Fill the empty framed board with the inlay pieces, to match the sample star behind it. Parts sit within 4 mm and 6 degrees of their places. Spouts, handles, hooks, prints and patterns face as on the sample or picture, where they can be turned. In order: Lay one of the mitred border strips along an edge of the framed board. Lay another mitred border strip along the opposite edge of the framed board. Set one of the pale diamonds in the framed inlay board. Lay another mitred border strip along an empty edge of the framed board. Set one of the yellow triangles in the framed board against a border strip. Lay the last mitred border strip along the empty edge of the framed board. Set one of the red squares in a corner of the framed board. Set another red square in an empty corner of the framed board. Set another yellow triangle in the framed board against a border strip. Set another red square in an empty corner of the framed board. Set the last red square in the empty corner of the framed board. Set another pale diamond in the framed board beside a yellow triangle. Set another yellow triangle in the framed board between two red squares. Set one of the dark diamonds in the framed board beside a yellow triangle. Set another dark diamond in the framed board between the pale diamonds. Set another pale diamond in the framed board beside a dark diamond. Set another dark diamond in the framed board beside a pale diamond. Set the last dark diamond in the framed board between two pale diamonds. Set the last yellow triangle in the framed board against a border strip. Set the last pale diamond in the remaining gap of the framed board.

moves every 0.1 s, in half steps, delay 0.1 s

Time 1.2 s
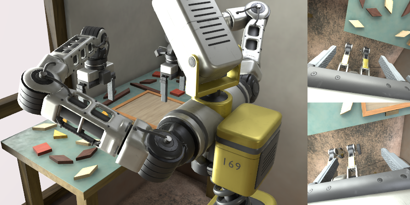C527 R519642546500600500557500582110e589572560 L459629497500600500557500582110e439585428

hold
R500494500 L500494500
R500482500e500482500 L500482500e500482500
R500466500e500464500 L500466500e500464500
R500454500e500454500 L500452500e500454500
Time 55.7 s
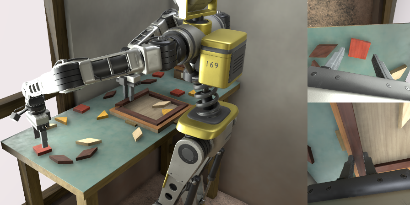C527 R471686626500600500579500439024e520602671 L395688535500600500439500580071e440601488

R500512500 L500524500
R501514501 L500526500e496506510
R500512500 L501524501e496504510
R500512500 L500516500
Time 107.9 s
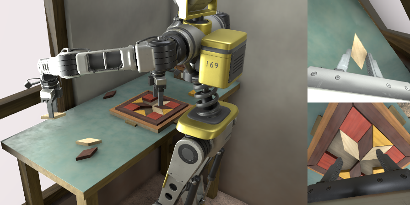C527 R504684620500600500528500404092e535607680 L397682580499600500504500600038e434605523

R438500544499464501500 L604498535500494497500
R438500544500464500500 L604500535501494499500
R438500544500464500500 L604500535
R438500544501464501500 L604500535500496500500
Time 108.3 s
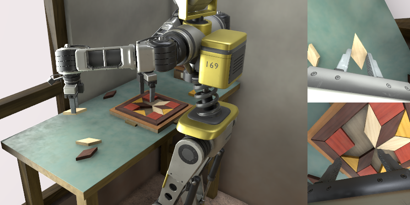C527 R491684629500600500552499414092e534602680 L419681588500600500499500600038e433601521

R438500544501464501500 L604500535499494499500
R438500544500462500500 L602500533499494499500
R438500544500462500500 L602500533500494500500
R438500544500464500500 L604500535501494499500
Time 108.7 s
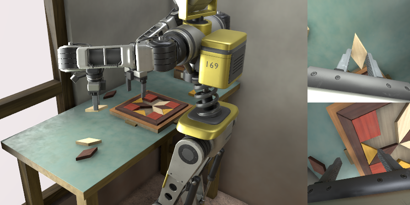C527 R477684638501600500573499431092e531601679 L441681595500600500496500600038e434601527

R438500544500464500500 L604502535501494499500
R441500544501464501500 L602502533500494500500
R441504544501464501500 L602504533500494500500
R438510544500464500500 L601508535500494500500
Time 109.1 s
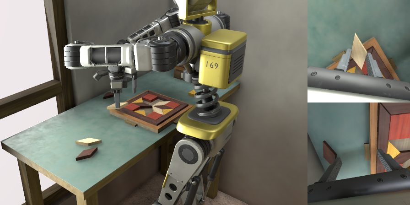C527 R464684648500600500588500453092e526602676 L464681603500600500491500600038e436603538

R441514541500464500500 L597512534500494497500e530514571
R448514537500468503500 L586514530501496499500e531512564
R460512529500476503500 L568514521500496500500e526516545
R474510520500484500500 L545510513
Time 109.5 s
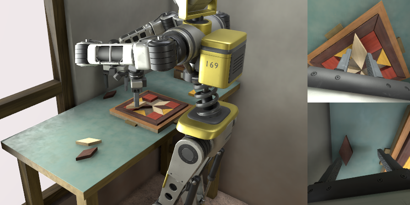C527 R452687656500600499597500475092e519605670 L483684609500600500488500599038e442606553

R485506511500492500500 L524506509
hold
R499500501
hold
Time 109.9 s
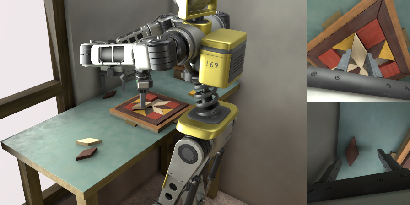C527 R450688658500600499598500481092e516607667 L488685611500600500487500599038e445608557

hold
R500508500 L500502500
R500514500 L500506500500498500500
R500524500 L500510500
R500526500503498500500 L500512500
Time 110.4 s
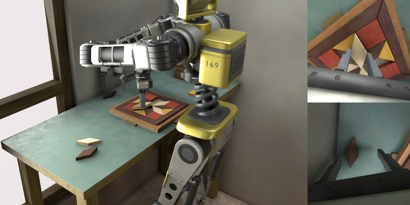C527 R450689658500600499598500480092e516608667 L488686611500600500486500599038e445609557

R501526499 L500514500
R500518500500500500500 L499512501
L499510501
R500502500 L500506500
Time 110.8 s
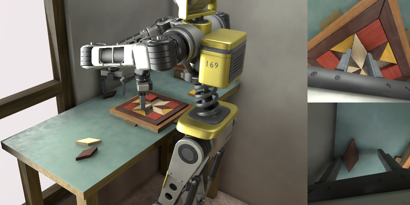C527 R450694658500600501598500481092e515611665 L488688611500600500486500599038e445610557

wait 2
L500500500
hold
R500500500500500500460 L500500500500500500510
R500500500500500500460 L500500500500500500508
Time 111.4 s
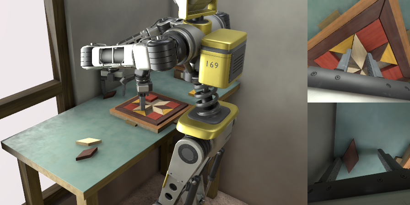C527 R450695658500600500598500481092e515611665 L488689611500600500486500599038e446611557

R500500500500500500460
R500500500500500500460
R500500500500500500460
R500500500500500500490
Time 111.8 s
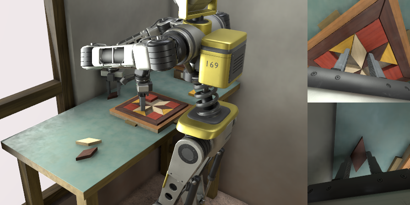C527 R450695658500600500598500481038e515611665 L488689611500600500486500599046e446611557

R500498500500500500490
R500488500500500500490 L500494500
R501474499 L498486496
R511456494500498500500 L489478482500498500500
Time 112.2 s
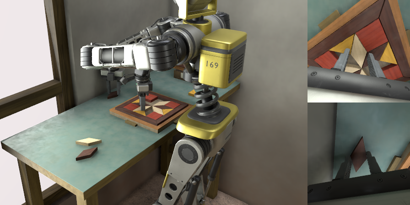C527 R450693658500600500598500481038e515610666 L488688611500600500486500599046e446611557

R521446489500496500500 L479476467500496500508
R535450483500494500500 L468482446500494500500
R547462475500492500500 L457492428500492500500
R554478470500490500500e531472528 L449498416500492500500
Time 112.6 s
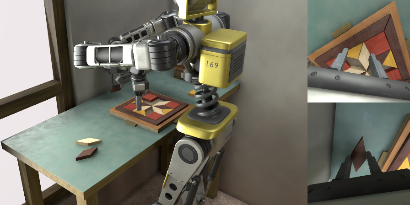C527 R455683655500600500599500484038e520604671 L482684602500600500483500598054e441607550

R555492469499490499500 L447500409500492500500
R558500469499490499500 L444500406500490500500
R561500469499490499500 L444500406500490500500
R559500467500490500500 L446500408500490500500e495478390
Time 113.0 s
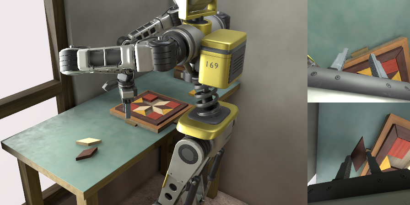C527 R466681649500600500600500491038e527599677 L472684585500600500477500597054e434604529

R558500469500490500500 L446500408497490500500
R558500469500490500500 L445500409499490501500
R558500469500490500500 L444502406500490500500
R558500469500490500500 L444500406500490500500
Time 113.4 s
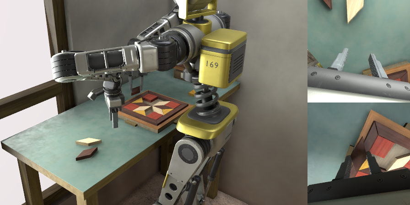C527 R480681642499600500600501500038e534598681 L459684563500600500469500595054e435600504

R558502469500490497500 L444502406499490499500
R558508469500490497500 L446506408497490500500
R558512469500490500500 L446512411499490501500
R552514472500490500500 L451514417499492501500
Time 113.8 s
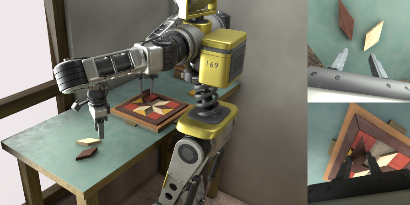C527 R491682636500600500600500506038e538598683 L449685545501600500463500593054e444598480

R546514477499492499500e510506504 L457514428500494500500
R532512483499494499500e506504503 L468512449500494500500
R518508489e503500503 L482508470
R508504494500498500500 L491504486
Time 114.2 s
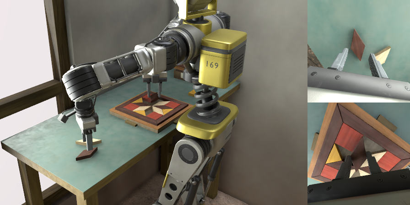C527 R501685631500600500599500513038e541600684 L440688529500600501457500590054e454597468

hold
hold
hold
R501504501 L501508501
R501506501 L501514501
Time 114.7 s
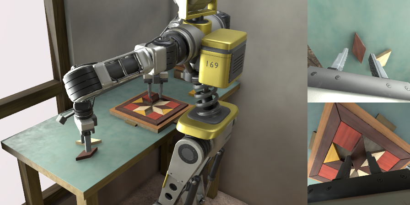C527 R502685630500600500599500513038e540600683 L439688528500600500457500590054e455597467

R500510503 L500522500
R499512501 L500528500
R500514500 L500526500
R501512499 L500518500
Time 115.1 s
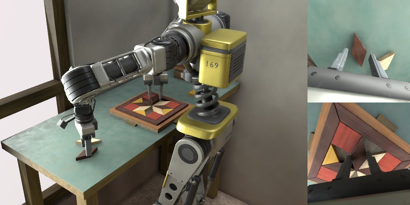C527 R502687631500600500599500513038e540601683 L439693528500600500457500590054e453598469

R501510499
R500506500 L500502500
R500504500
hold
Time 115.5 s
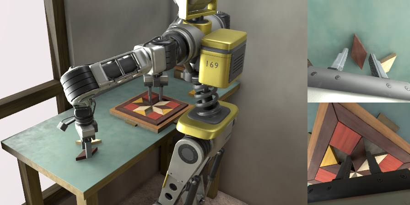C527 R502689631500600500599500513038e540602683 L439695528500600500457500590054e452599470

hold
hold
R500498500500500500510 L500500500500500500460
R500500500500500500508 L500500500500500500460
L500500500500500500462
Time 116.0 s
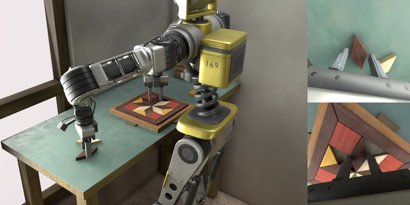C527 R502689630500600500599500513048e540602683 L439695528500600500457500590038e452599470

R500500500
R500496500 L501492501
R500488500 L501480501
R504482504 L506466508500498500500
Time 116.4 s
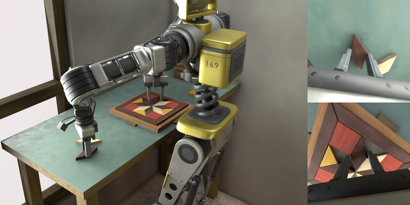C527 R502689630500600500599500513046e540602683 L439694528500600500457500590038e452599470

R513478509 L515452522500496500500
R526480519500500500508 L530448541500492500500
R537486528 L545454560500488500500
R547494535 L556468575500486500500
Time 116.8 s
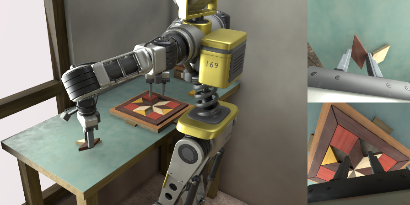C527 R505685633500600500599500513050e545600685 L442685533500600500454500589038e453597469

R550498537 L561486582500486500500
R551500539 L564496585500486500500
R553500537 L565500586500484500500e447516606
R554502538501498499500e589504500 L565500586500484500500e453516614
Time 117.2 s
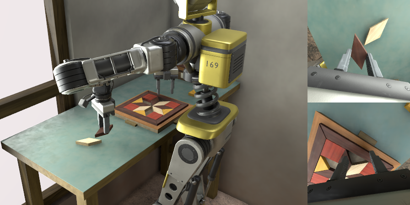C527 R515684640500600500599500513054e560598688 L455681550499600500446500584038e442599484

R553502540 L562500586500484500500e466522618
R553500540 L564500587501484499500e477524617
R551498539e593502481 L565500586501484499500
R553500537 L564500585500484500500
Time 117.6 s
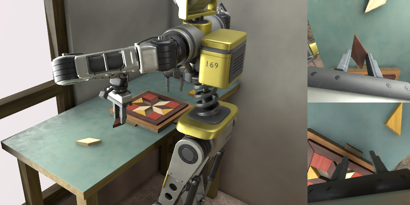C527 R527684649500600500599500514054e579598687 L469681569500600500436500577038e434604509

R554502538 L565502586500484500500
R551504539 L564504587501484499500
R553510540 L564508585501484499500
R550514537 L561512579501486501500
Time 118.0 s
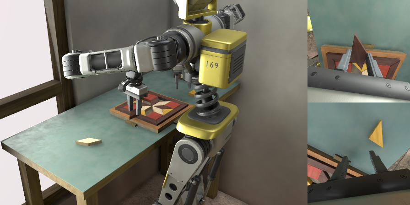C527 R538684657500600500599500514054e598597681 L482682587500600499427500569038e436610534

R546514533 L553514572501488501500
R535512524 L542512557501490499500
R523510516 L527510538501492499500
R510506509 L515508519
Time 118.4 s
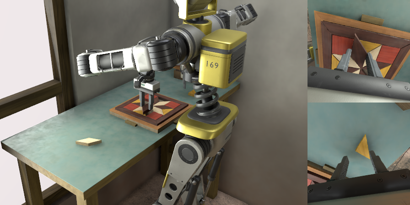C527 R548687664500600500599500514054e609596675 L494684603500600499421500562038e444616552

R504504504
L500500500
hold
hold
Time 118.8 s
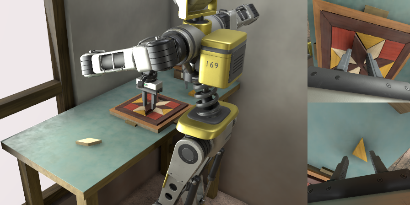C527 R549688665500600500599500514054e610596674 L496685605500600500420500560038e446617555

R499506499500498500500 L499504499
R499514499 L499508499500502500500
R500522500 L499510499
R500526500 L500510500
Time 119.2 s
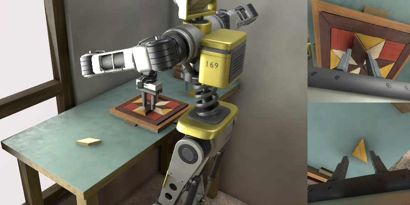C527 R549690665500600500599500515054e609596675 L496686605500600500421500561038e446617554

R500522500 L500512500
R500516500 L501512501
R500510500 L500510500
L500508500
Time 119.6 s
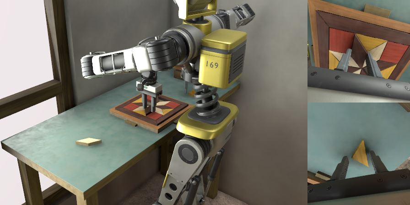C527 R549695665500600500599500515054e606597677 L496689605500600500421500561038e446618554

hold
hold
hold
R500500500500500500460 L500500500500500500510
R500500500500500500460 L500500500500500500508
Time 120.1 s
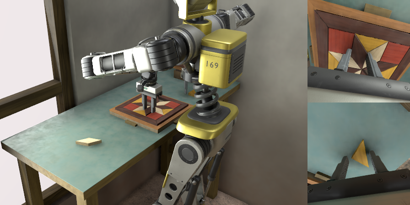C527 R549695665500600500599500515054e606597677 L496689605500600500421500561038e446619554

R500500500500500500460
R500500500500500500490
R500492500500500500490 L500496500
R500480500500500500490 L499488499
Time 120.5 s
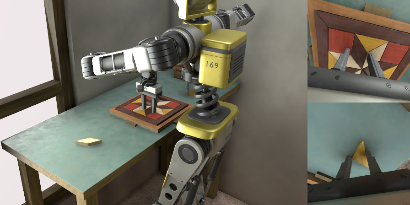C527 R549695665500600500599500515037e606597677 L496689605500600500421500561046e446619554

R494464497500498500500 L491482492
R487452491500494500500 L481478483500504500500
R475448480500486500500 L464480468500508500508
R465454471500480500500 L447486452500510500500
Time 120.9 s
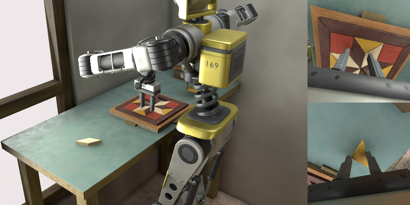C527 R547686664500600500598500518037e609596675 L493685602500600500422500562048e444617552

R457470464500476500500 L435494438500512500500
R453486460500474500500 L429498430499514501500
R451496458500472500500 L426500427499516501500
R451500458499472499500 L424500429500516500500e480468403
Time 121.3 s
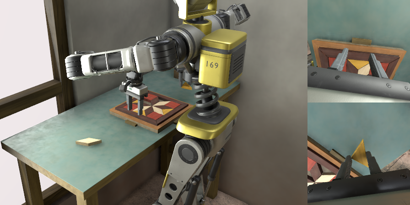C527 R538681656500600501593500536037e601597680 L479684589500600500428500570054e437612536

R448502459497472500500 L424500429500514500500e487466402
R450502460499472501500 L424500429500514500500
R450500460500472500500 L426502430499514499500
R451500458500472500500 L426502430499516499500
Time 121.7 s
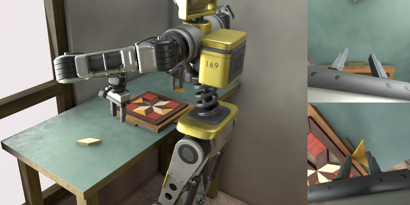C527 R527681647500600500584500555037e584600686 L463684573500600501436499577054e434605514

R451504458499472501500 L424504429499516501500
R451508458499472501500e412508501 L424508429499514501500
R454512461500474500500 L430512431500514500500
R457514467500476500500 L436516439500514500500
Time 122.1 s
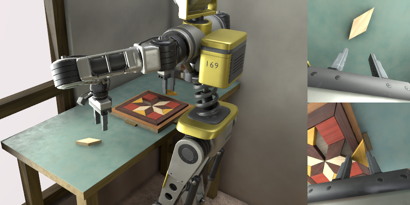C527 R518682639500600499572500569037e565602688 L449685560500600500444500583054e438601495

R468514473500480500500 L451514453499510501500
R478510483499488501500 L469510469499506501500
R488506492499494501500 L482506484500504500500
R496502496 L493502493
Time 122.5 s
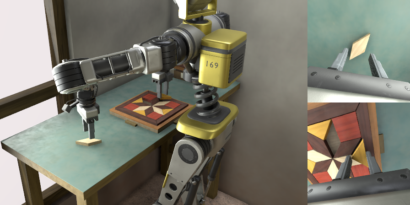C527 R511685633500600499561500579037e553605686 L437688549500600500451500587054e442600485

hold
hold
hold
R501504501503500500500 L501508501
R501508501 L501514501
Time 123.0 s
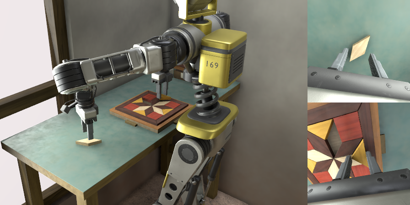C527 R510685633500600499561501579037e552605686 L437688548500600500451500587054e442600484

R501510501 L501522501
R501512501 L500526500
R500512500 L500526500
R500512500 L500520500e495502512
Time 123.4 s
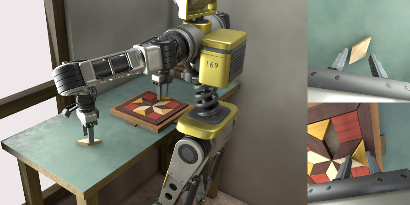C527 R511687633500600500561500579037e552606686 L437693549500600500451500587054e442602486

R500510500
R500508500
hold
hold
